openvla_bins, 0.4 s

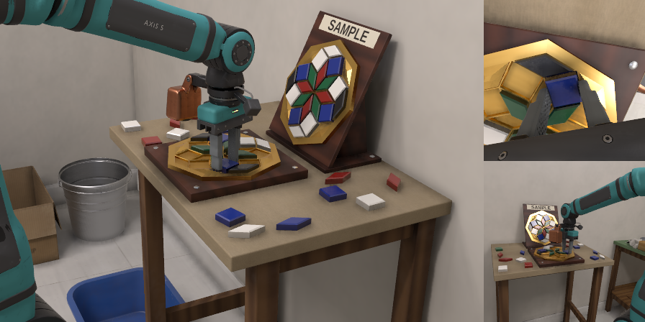R -33 -3 1346, -2 92 39, -65 29 -70, 37. Camera 579, 1 -92 -40

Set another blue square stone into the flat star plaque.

128 128 128 128 128 128 109
